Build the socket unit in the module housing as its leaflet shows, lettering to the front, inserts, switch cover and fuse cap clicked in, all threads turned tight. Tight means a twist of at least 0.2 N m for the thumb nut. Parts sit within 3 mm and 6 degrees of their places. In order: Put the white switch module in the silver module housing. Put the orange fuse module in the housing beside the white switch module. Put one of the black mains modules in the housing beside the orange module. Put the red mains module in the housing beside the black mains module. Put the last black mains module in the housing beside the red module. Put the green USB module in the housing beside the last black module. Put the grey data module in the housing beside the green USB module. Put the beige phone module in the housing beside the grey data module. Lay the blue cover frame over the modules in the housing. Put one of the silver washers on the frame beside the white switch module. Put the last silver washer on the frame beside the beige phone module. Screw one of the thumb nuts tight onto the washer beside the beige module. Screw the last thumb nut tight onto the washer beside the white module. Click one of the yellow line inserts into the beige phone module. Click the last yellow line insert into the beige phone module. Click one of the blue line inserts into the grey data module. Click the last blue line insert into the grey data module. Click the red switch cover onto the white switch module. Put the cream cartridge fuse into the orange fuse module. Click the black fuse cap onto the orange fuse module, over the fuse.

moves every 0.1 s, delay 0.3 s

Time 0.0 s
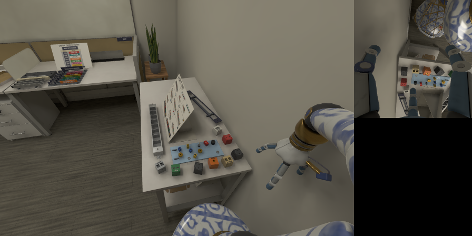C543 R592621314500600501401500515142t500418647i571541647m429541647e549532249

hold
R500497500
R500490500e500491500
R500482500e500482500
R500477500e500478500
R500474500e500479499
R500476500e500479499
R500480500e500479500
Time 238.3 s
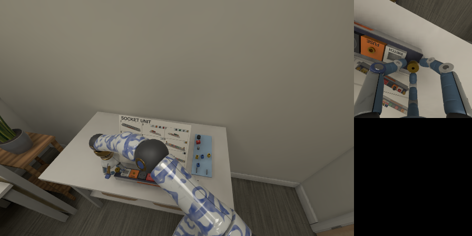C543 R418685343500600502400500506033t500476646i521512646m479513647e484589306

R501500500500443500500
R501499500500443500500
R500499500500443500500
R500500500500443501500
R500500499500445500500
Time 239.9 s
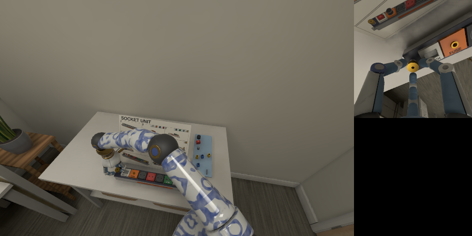C543 R418685343498600499535500406028t500479646i519511646m481511647e490594315

R500500500500509500500t500499500i496498500m501500500
R500500500500517500500t500506498i495497497m506497497
R500500500500526500500t500510496i490494494m511493494e499500500
R500500499500539500500
R500500499500550500500t500509496i488495494m511492493
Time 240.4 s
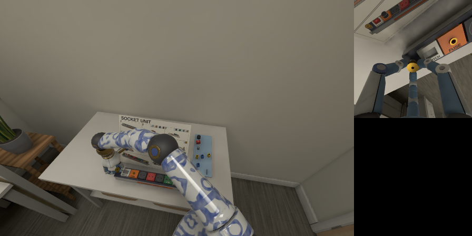C543 R418685343498600499524500403024t500479647i517509647m484510647e490594315

R500499500500556500500t500510496i486495494m513491493
R500499500500557500500t500511495i485495493m514490492
R500499500500557500500t500512495i483494492m516489491
R500499500500556500500
R500499500500556500500
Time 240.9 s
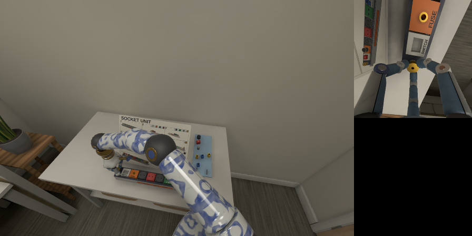C543 R418685343498600501434499425021t500482646i516508646m485510646e488591311

R500499500500556500500
R500499500500556499500
R500499500500556499500
R501500500501557500500
R501499500501556500500
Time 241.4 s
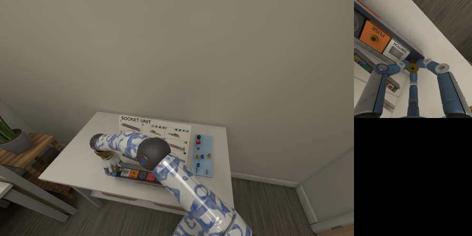C543 R418685343500600501400500510020t500482646i516508646m485510646e485590307

R501499500500556500500
R501500501500557500500
R501499500500557499500
R501499500500556499500i483495491
R501500500501556500500
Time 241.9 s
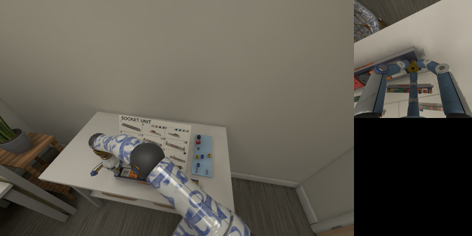C543 R418685343502600500461501592020t500483646i516508646m485511647e481590303

R501499500501556500500
R502499500500556499500
R502500500500556499500
R501499500501556500500
R501499499501557500500
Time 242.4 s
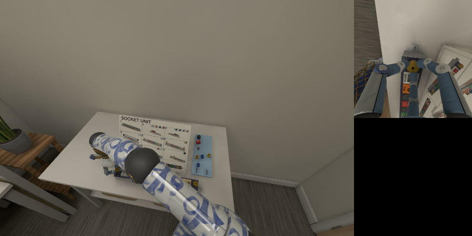C543 R418685343502600498569501572020t500482646i516508646m485510646e477592298

R501499499500557500500t500512494i483496492
R501499499500554499500
R501499499500542499500
R501499499500528500500
R501499499500515500500
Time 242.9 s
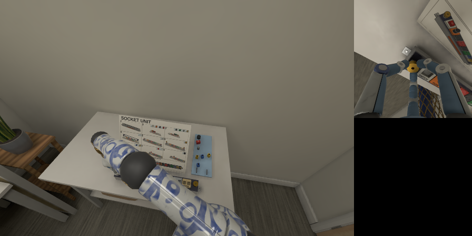C543 R418685344499600497599500485020t500482646i516509646m485510647e475591296

hold
hold
Rt500509496i487496494m512492493
R500499499500498500500t500503499i496499498m504497498
R500499499500497500500t500499500i501500500m499500500
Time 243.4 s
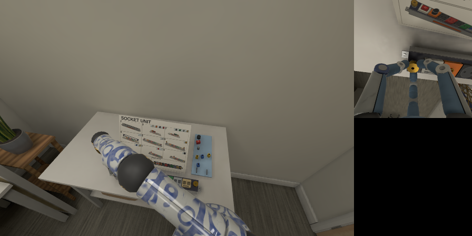C543 R418685344499600497587500450020t500482646i516509646m485510647e474591294

R501499499500494500500t500499500i501501500m499500500
R501500499500485500500t500498500i501501500m499501500
R500500500500474500500t500498500i501501500m498501500
R500500500500460500500t500497500i503502500m497502500
R500500500500449500500t500498499i502501500
R500499500499444500500i502501500m497501500
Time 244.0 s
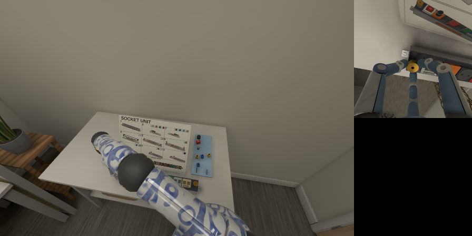C543 R418685343499600497592500461025t500479647i518510646m483511647e474591294

R500499500499442500500t500499500i501501500
R501500500500443501500i501501500
R500499500500443501500
R500499500499443500500t500499500
R500500500499442500500
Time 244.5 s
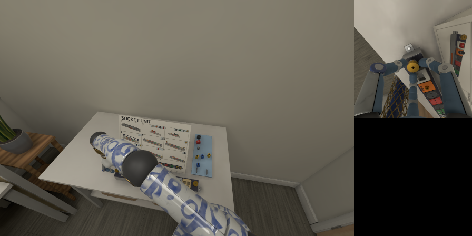C543 R418685343502600497586500551031t500477646i520511646m479513647e476592298

R500500500500442500500
R500499499500442500500
R501500499499443500500
R501500500499443500500
R500500500500442501500
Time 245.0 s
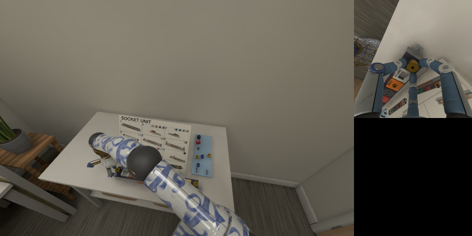C543 R418685343502600500495500600033t500475646i521512646m479513647e479591301

R500500500500442501500
R500499500499442500500
R500499500499442500500
R500500500500443500500
R501500500500443500500
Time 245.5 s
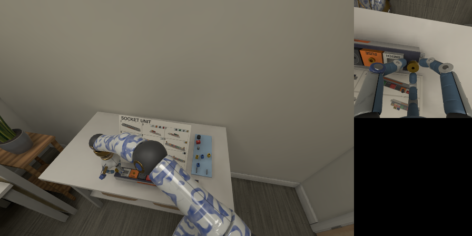C543 R418685343500600502405500532033t500475646i521512646m479513647e483590306

R500500499500443500500
R501500500500442500500
R501499500500442500500
R500499500500443500500
R500500500500443500500e508509511
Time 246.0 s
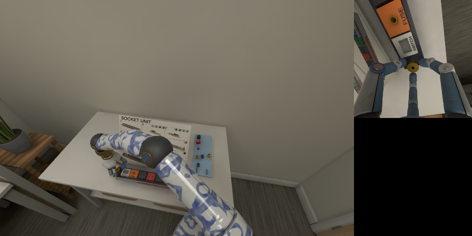C543 R418685343499600501421500439033t500475646i521512646m479513647e487590310

R500500500499445500500
R500499501499457500500
R500500500500471501500
R500500500500485501500
hold
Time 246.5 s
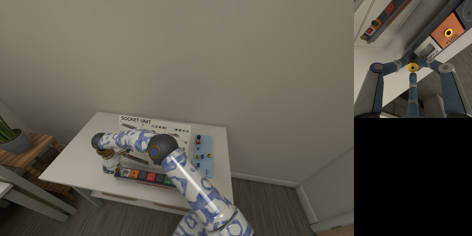C543 R418685343498600499516499401033t500475646i521512646m479513647e490594315

hold
hold
Rt500504500i496498500m505497499
hold
R500500499500502500500t500504500i496498500
R500500499500503500500t500504500i496498500m504497500
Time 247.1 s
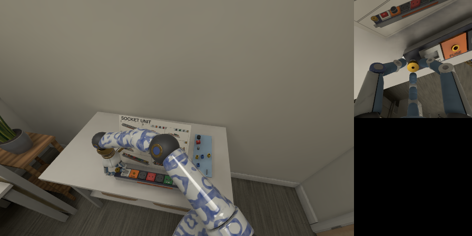C543 R418685343498600498542499409033t500475646i521512646m479513647e491596316

R500499500500505500500t500499500i496497500
R500499500500509500500t500501500i499499500m500499500
R500500500501517500500t500506498i493496497m506496497
R500500500501526500500t500511496i487493493m512493493
R500500500500539500500t500513494i483491490m516490491
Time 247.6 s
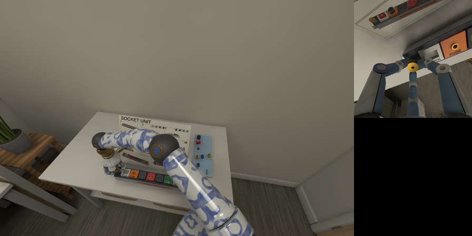C543 R418685343498600498537499407024t500479647i517510647m484510647e491595316

R500500500500551500500
R500499499500556500500t500511495i483493491
R500499500500557500500
R500499500500558500500i484494492
R500499500500558500500
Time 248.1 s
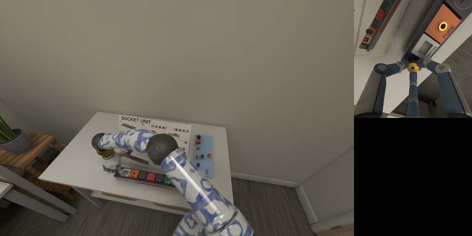C543 R418685343498600500467500405020t500482646i516507646m485510646e489592312

R500499500500557500500
R500499500500557500500
R500499500500557499500
R500499500500558499500
R501499500500558500500i483494492
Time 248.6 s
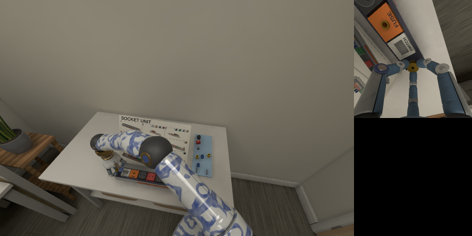C543 R418685343499600502403499474020t500482646i516508646m485509646e485590308

R501499500500557500500
R501499500501558500500
R501499500501557500500
R501499500500557500500
R501499500500557500500
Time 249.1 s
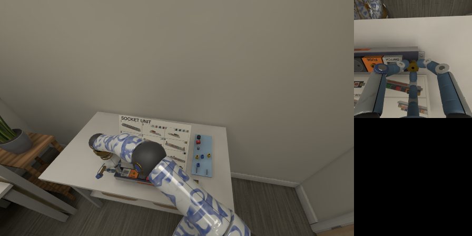C543 R418685343502600501432501573020t500482646i516508646m485510646e481590303

R501499500500557499500
R501499500500557499500i483495491m515490491
R501499500501557499500
R501499500501557500500
R501499500501558500500
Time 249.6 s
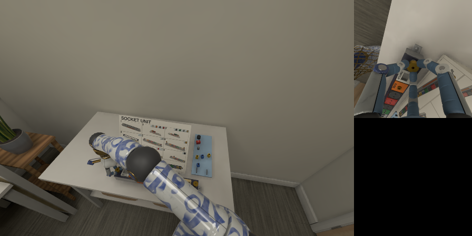C543 R418685343502600498532501595021t500482646i516508646m485510646e478591300

R501499499500557500500
R501499499500557500500
R501499499500555499500
R501499499500543499500
R501499500500529500500
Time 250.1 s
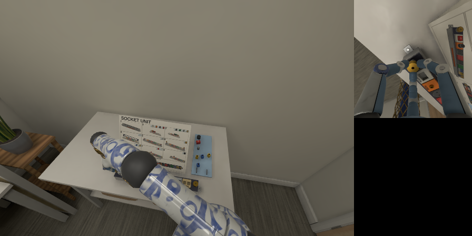C543 R418685343500600497599500516020t500482646i516509646m485509646e476591296

R500499499500515500500
R500499499
hold
hold
R500499499500499500500t500505498i491498497m508495496
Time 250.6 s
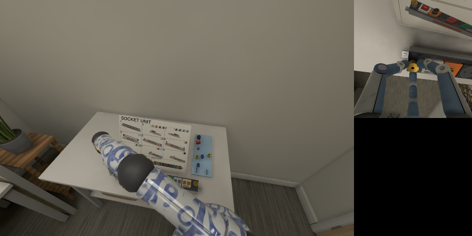C543 R418685344499600497586500449020t500482646i516509646m484509646e474591294

Rt500501500i499500500m501500500
R500499499500497500500t500499500i501500500m499500500
R500499500500494500500t500499500i501501500m499501500
R501500500500486500500t500498499i501501499m498501499
R501500500500475500500t500498499i502501499m498501499
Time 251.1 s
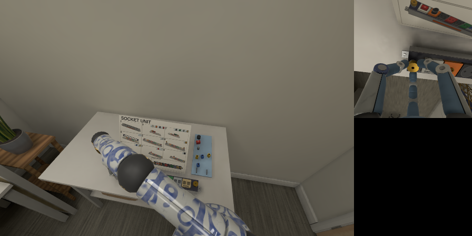C543 R418685343499600497587500450023t500481646i517509647m484510647e474591294

R500500500500460500500t500497500m498501500
R500500500500449500500t500498500i502501500
R500499500500444501500m498501500
R500499500499442501500m498501500
R500499500499443500500i501501500
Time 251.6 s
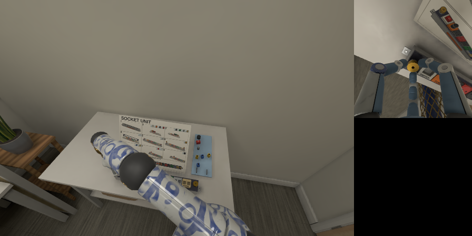C543 R418685343500600497600500497029t500477646i519511646m481511646e475591295

R500500500500443500500t500499501i501501501
R500500500500443501500
R500499500500443501500
R501499500500442500500
R501500499499442500500
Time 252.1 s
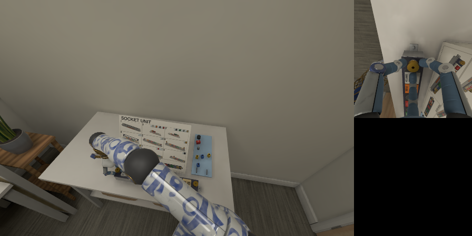C543 R418685343502600498550500587032t500476646i521512646m479512646e477592299

R500500499499443500500
R500500500500443500500
R500500500500443500500
R501500500499442500500e510500511
R500499500499442500500
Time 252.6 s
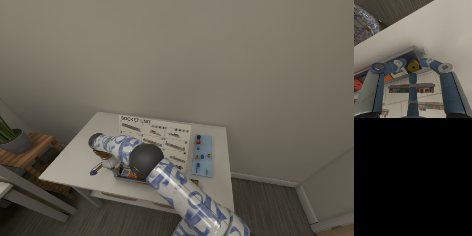C543 R418685343502600501446500584033t500475647i521512647m479512646e480590302

R500499500500443500500
R500500499500443500500
R501500500499443500500
R501500500499443500500
R500499500500443501500
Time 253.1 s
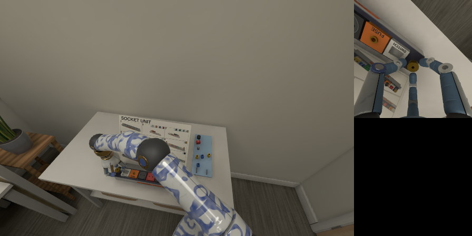C543 R418685343500600502402500481033t500475647i521512647m479512646e485590308

R500499500500442501500
R500500500500442500500
R500500500500443500500
R500500500500445500500
R500499500500457500500
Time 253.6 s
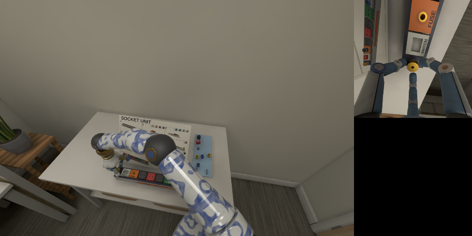C543 R418685343498600500461499408033t500475647i521512647m479512646e488591312

R500500500500471500500
R500500500500485500500
hold
hold
Rt500504500i497498500m502499501
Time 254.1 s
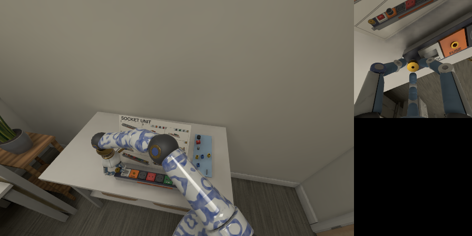C543 R418685343498600498538499407033t500475647i521512647m479512646e490595315

R501500500500501500500t500506500i495497500m503498501
R501500500500502500500t500506500m504498500
R500499500500503500500t500501500i495497500m505497500
R500499500500505500500i495497499m505497499
R500500500500509500500i499499499m505497500
R500500500500517500500t500506498i494497497m505497498
